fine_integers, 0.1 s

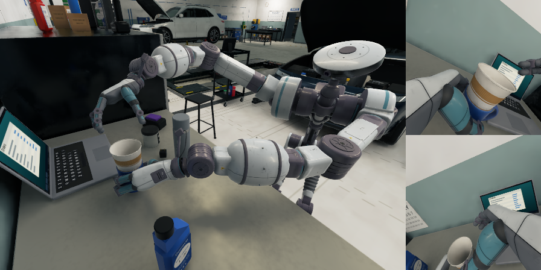R 873 -556 227, 44 64 -62, 82 -57 -1, 107, tips 21 -6 153, 30 121 154, 6 121 154. L 916 -498 67, -7 -88 -48, -100 8 0, 70, tips 21 -12 153, 30 -101 155, 6 -104 155. Camera 1185 -49 514, -72 -45 -53, -54 84 2
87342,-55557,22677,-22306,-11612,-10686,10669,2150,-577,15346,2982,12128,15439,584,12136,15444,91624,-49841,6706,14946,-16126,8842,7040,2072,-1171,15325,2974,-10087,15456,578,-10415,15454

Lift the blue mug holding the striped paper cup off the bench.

87246,-55536,22783,-22307,-11619,-10699,10643,2151,-598,15273,2979,12132,15437,583,12090,15444,91557,-49757,9626,14950,-16136,8841,5409,2326,-3731,15094,2963,-8457,15257,597,-9463,15336
